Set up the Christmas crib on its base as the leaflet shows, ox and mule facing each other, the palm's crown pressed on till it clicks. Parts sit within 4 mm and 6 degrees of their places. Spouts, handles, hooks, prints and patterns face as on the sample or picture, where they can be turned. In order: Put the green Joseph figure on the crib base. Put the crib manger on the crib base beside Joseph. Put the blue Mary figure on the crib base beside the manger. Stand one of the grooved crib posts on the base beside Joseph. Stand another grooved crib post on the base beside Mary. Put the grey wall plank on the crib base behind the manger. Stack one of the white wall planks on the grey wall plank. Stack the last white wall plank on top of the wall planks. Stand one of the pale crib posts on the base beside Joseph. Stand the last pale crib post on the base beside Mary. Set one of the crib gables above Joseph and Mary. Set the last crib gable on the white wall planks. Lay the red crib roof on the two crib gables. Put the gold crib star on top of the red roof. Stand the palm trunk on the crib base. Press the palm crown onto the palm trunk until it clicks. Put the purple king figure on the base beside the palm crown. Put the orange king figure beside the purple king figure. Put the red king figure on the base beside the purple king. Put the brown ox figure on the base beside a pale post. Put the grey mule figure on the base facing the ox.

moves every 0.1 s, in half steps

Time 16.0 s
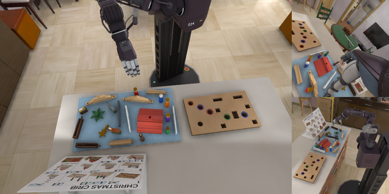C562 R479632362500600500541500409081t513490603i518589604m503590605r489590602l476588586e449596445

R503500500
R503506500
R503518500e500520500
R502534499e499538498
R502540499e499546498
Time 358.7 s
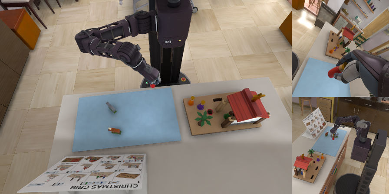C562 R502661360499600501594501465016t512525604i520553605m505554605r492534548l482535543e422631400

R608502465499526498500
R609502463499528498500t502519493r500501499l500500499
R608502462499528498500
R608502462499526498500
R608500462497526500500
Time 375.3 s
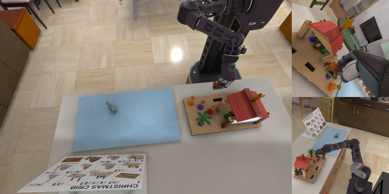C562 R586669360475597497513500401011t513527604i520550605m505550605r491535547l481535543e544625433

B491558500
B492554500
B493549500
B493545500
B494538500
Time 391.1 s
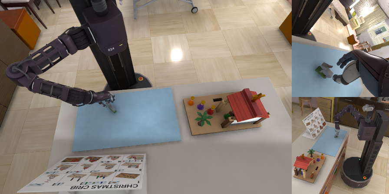C562 R439689346518597483568500573028t512519604i520559606m505559605r491534555l481534549e357633355

R502518499
R502536499
R501546502
R501544502
R501538502
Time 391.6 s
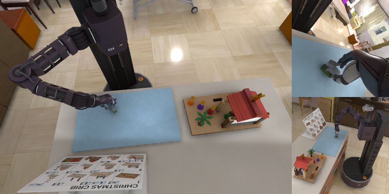C562 R439698346518597483568500573028t512519604i520559606m505559605r491534555l481534549e358635354

R501528502
R501516502
hold
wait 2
Rt500505500i500494500m500495500l501499501
hold
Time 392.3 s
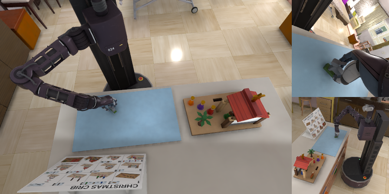C562 R439702346518597483568500573026t512520604i520558606m505558605r491534555l482533549e358637353

Ri500494500m500495500
Rt500504500i500494500m500494500
Rt500504500i500494500m500495500
Rt500504500i500494500m500494500
Rt500503499i500497499m500498499
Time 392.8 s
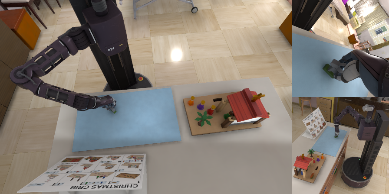C562 R439702346518597483568500573014t512525605i520550606m505551606r491534555l482533550e358637353

Rt501511496i499494497m500495497r500500499l500500499
Rt502520493i498491496m500492495r500500497l500500498
Rt503522492i498490496m500491495l501500498
R501488502m499491496l501500498
R501472502r500500498l501501498
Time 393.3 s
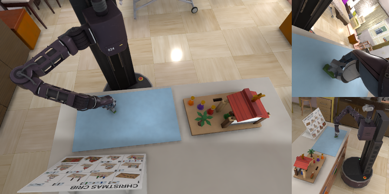C562 R439701345518597483568500573011t512526604i520549605m506550605r492534553l483533548e358637354

R501456502r500500498
R501450502i498489496r500500498l500500498e495482507
R501460502
R501480502r500500498l500500498
hold
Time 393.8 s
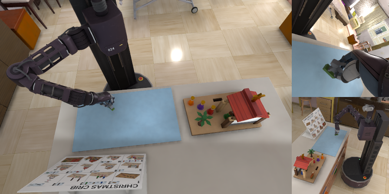C562 R439692346518597483568500573011t512526604i521549605m505550605r492534550l482533545e357633355

hold
Rr500501498l500501499
hold
hold
R504500502
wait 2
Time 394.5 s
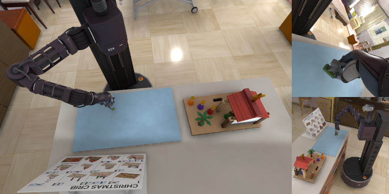C562 R439692346518597483568500573011t512526604i521549605m505550605r492535548l482534544e357633355

hold
hold
B501504498
B503512494
B505522489
B507531485
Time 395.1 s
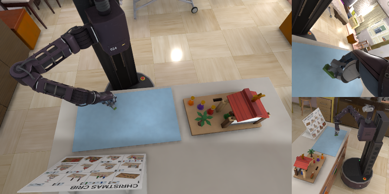C562 R443692347518597483570500571011t512526604i521549605m505550605r492535548l482534544e360633357

B509538481
B512545477
B513551474
B515557471
B516561469
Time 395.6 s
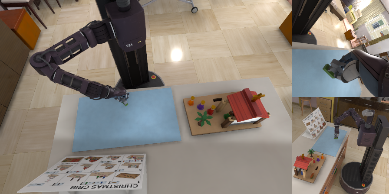C562 R458692352516597481575500566011t512526604i521549605m505550605r492535548l482534544e377633370

B517566467
B517568466
B518569465
B519569465
B518568466
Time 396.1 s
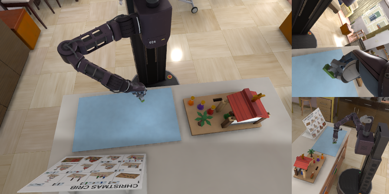C562 R484692358513597479584500554011t512526604i521549605m505550605r492535548l482534544e404633386

B517565467
R500500500 B516562469
B515557471
B513552474
B512546477
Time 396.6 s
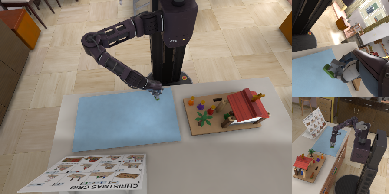C562 R503692360511597478589500546011t512526604i521549605m505550605r492535548l482534544e429633397

B510538480
B507530484
B505522489
B503513494
B501506497
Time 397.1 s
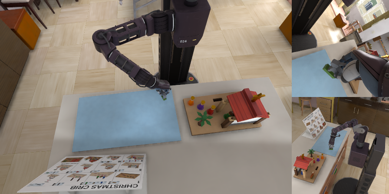C562 R513692361510597477591500541011t512526604i521549605m505550605r492535548l482534544e441634401

B499506497
B498513494
B496523490
B495532486
B494540482
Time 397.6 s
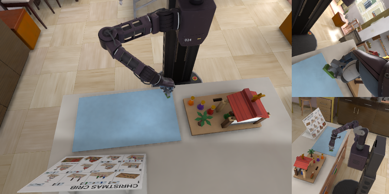C562 R520692365509597477592500538011t512526604i521549605m505550605r492535548l482534544e448633406

B493547478
B492554475
B491559472
B491563470
B491567469
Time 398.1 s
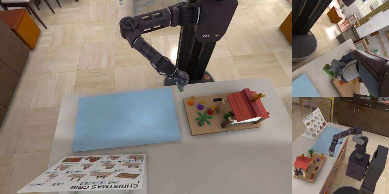C562 R538692374507597476596500530011t512526604i521549605m505550605r492535548l482534544e472633422

B490570468
B490571467
B490572467
B490570468
B490568469
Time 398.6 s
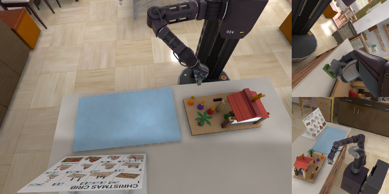C562 R566692384504597476598500518011t512526604i521549605m505550605r492535548l482534544e505633440

B491564470
B492561471
B492555474
B493549477
B494541481
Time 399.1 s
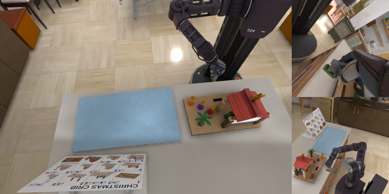C562 R590692390502597475600500507011t512526604i521549605m505550605r492535548l482534544e534633452

B495535484
B495526488
B497517492
B498508496
hold
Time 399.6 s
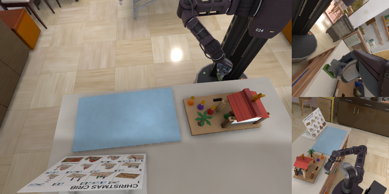C562 R598692391501597475600500504011t512526604i521549605m505550605r492535548l482534544e545634456

Ri497488495r500501499l500501499
hold
hold
hold
hold
hold
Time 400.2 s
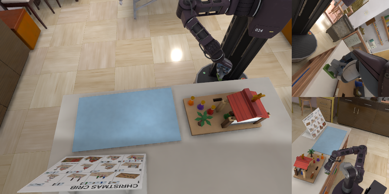C562 R597692391501597475600500504011t512526604i519549605m505550605r492535547l482535543e545633456

R499498493500512500500
R497496487500524500500
R495494481500532500500
R495494478500536500500
R496496475500538500500
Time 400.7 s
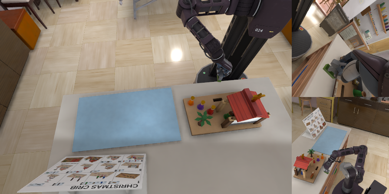C562 R596691388496597476599500483011t512526604i519549605m505550605r492535547l482535543e545633457

R496496475500540500500
R494494477500540500500
R494494477498540501500
R496494475498538501500e501486494
R496494475500538500500
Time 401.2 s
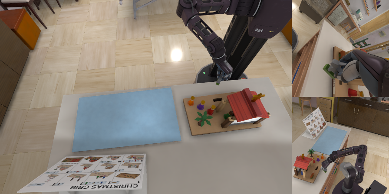C562 R594690382488597478588500453011t512526604i519549605m505550605r492535547l482535543e546631456

R496494475500540500500
R496496475500540500500
R496494475500538500500
R496494475500538500500
R496494475500540500500
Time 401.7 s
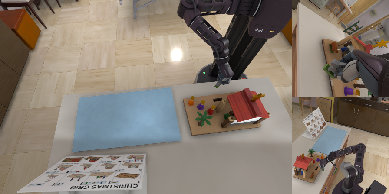C562 R592689375481597484565500424011t512526604i519549605m505550605r492535547l482535543e547629451

R496494475500540500500
R496496475500540500500
R496496475498540501500e509492467
R496496473498540501500
R498500468500538500500
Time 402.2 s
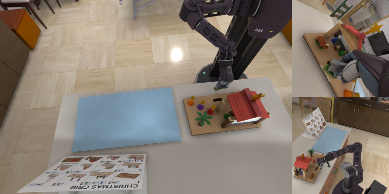C562 R590688368476597492534500406011t512526604i519549605m505550605r492535547l482535543e549628442

R499512460500536500500
R499524454500532500500
R500532456500520500500
R504532463
R504520479
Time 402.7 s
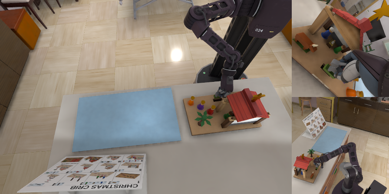C562 R590694358476597498512501401011t512526604i519549605m505550605r492535547l482535543e554630429

R503506495498500501500
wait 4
R501498502
hold
hold
R500500500502500499500
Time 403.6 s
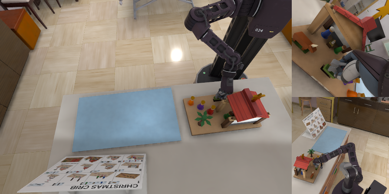C562 R590695357475597497512500401011t512526604i519549605m505550605r492535547l482535543e554631429

R502502499503500497500
R500506497503500497500t502521492i498489496m500492497r499501500
R502508496503500497500
R503508497503500497500
R503510500
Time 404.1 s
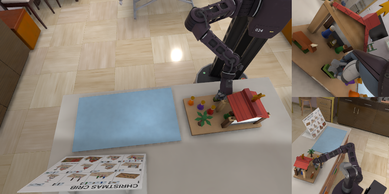C562 R590697356478597500512503401011t512527604i519550605m505550606r491536547l482535543e554631428

R501510502
R501512502
R503510500e503498495
R503508500e503500495
R503506500e500500500
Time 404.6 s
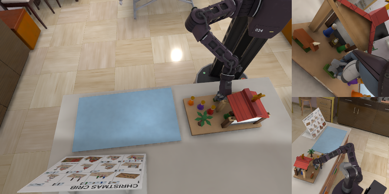C562 R590700356478597500512503401011t512527604i519550606m505550606r491536547l482535543e555632427

R501508502
R501508502
R501508502
R503506500
hold
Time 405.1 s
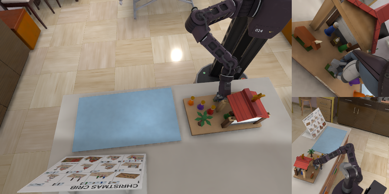C562 R590702356478597500512503401011t512527604i519550606m505550606r491536547l482535543e555633427

hold
Rt502515495i499491497m500493497
Rt500505499i500497499m500498499
Rt500499500i500501500m500501500
Rt500497500i500503500m500503500
Rt500496500i500505500m500505500
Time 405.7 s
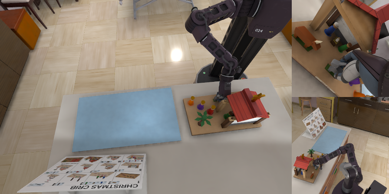C562 R590702356478597500512503401015t512524604i519552606m505552606r491536547l482535543e555633427

Rt501493500i500509500m500509500r500499504l500499503
Rt501495500i500507500m500507500r500499503
Rt501498500m500504500r500498506l501498505
Ri501501500r500500503l500499502
Rr500501503
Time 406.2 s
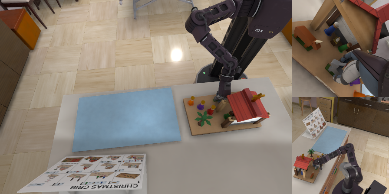C562 R590702356478597500512503401028t512519604i519560606m505560606r491534552l482534547e555633427

R501494502r500500502l500500501
R501472502r500500502
R502446506m500499500
R500424526r500499501l501500501
R497412544l501500501
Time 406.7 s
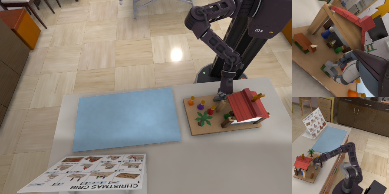C562 R590692358478597500512503401027t513520604i520560606m505559606r491535555l482533548e553629430

R497400538e488452548
R500390526502500499500l500500501
R500390523503500497500
R499400534501500494500
R495434558500500490500
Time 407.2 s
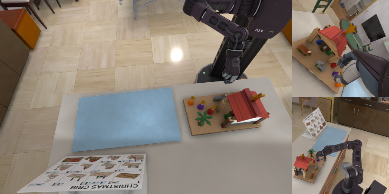C562 R589666367480598500512503401027t513520604i520560606m505559606r491534555l482533549e551618442

R492470576502500486500
R492500570502500486500
R496518549501500492500
R500516523
R502508506502500499500
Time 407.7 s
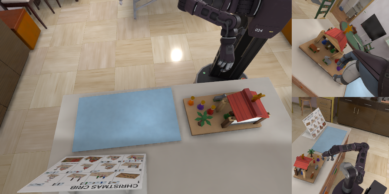C562 R587664381488599500512501401027t513520604i520560606m505559606r491534555l482533549e547624457

hold
hold
hold
hold
hold
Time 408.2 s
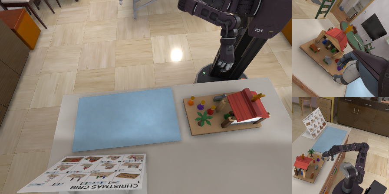C562 R587665381489599501512502401027t513520604i520560606m505559606r491534555l482533549e547624457

hold
hold
hold
hold
hold
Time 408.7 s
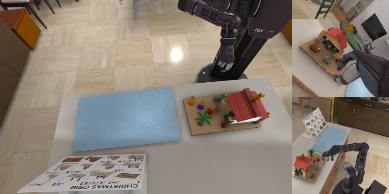C562 R587665381489599501512502401027t513520604i520560606m505559606r491534555l482533549e547624457

done
